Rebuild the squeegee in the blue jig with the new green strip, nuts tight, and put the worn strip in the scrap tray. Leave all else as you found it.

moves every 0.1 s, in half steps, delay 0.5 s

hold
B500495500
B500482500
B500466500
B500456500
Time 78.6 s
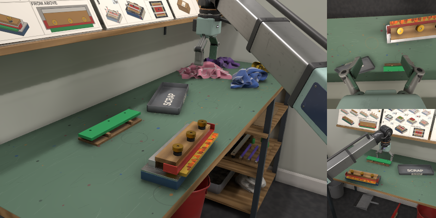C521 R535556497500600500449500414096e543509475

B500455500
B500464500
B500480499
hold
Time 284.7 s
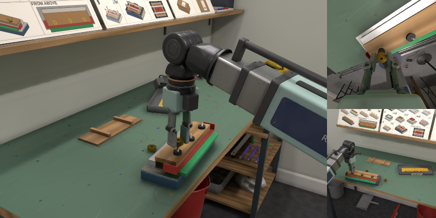C521 R513591433500600500580500560027e531541417

R500510500
R500510500
hold
R500504500
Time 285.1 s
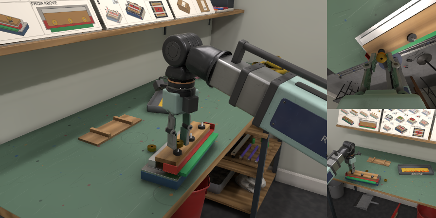C521 R512592433500600500580500560027e531542417

hold
hold
R500502500500530500500
R500502500500562500500
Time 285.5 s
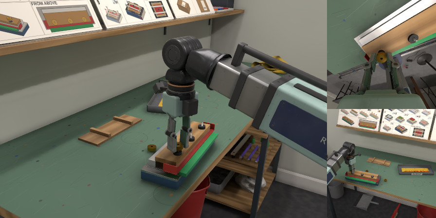C521 R513594433500600500580500560027e531543417

R500502500500600502500
R500502500500626502500
R500502500500640500500
R500502500500646500500
R500502500500648500500
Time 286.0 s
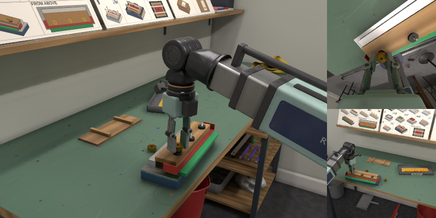C521 R513594433500600500585500553027e531544417

R500502500500650500500
R500502500500650500500
R500502500500648500500
R500502500500648502500
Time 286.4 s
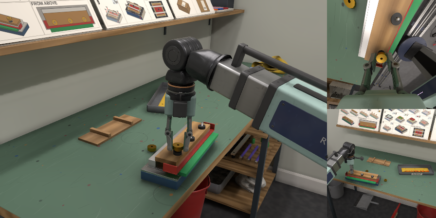C521 R512594433500600500599500483027e531544417

R500502500500648502500
R502502500500650500500
R500502500500650500500
R500502500500650500500
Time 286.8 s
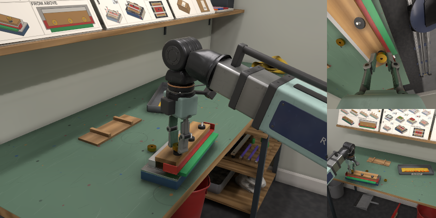C521 R512594433500600500549500413027e531544417

R500502500500648500500
R500502500500648500500
R500500500500648500500
R500500500500648500500
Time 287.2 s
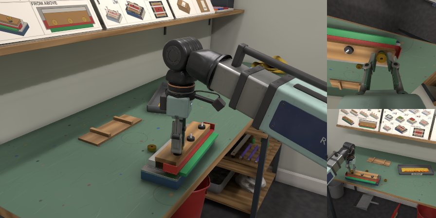C521 R512594433500600500464500407027e531544417

R500502500500650500500
R500500500500650500500
R500500500500648500500
R500500500500648500500
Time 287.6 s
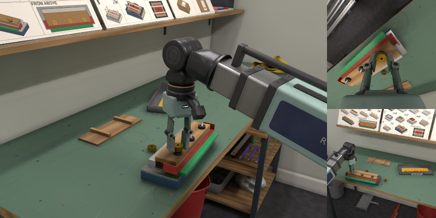C521 R512594433500600500409500458027e531544417

R500500500500648500500
R500500500500650500500
R500500500500646500500
R500500500500630500500
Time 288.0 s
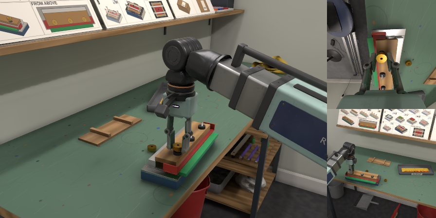C521 R513594433500600500415500553027e531544417

R500500500500606500500
R500500500500566500500
R500500500500532500500
hold
